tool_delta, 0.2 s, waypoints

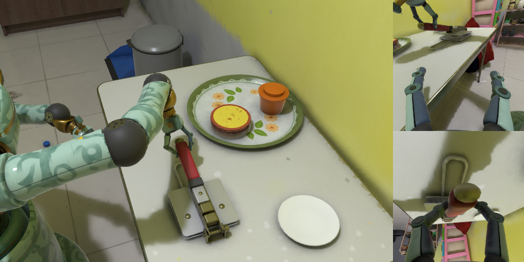R -29 719 720, 34 88 -34, 82 -10 57, 26, tips 0 -18 96, 0 19 97. L -239 759 764, 80 19 -57, -60 16 -78, 83, tips 0 50 96, 0 -49 97. Camera 795, 0 67 74, 100 -1 0

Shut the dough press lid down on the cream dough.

R508500510500500498485t500521491i500467482 L500500500
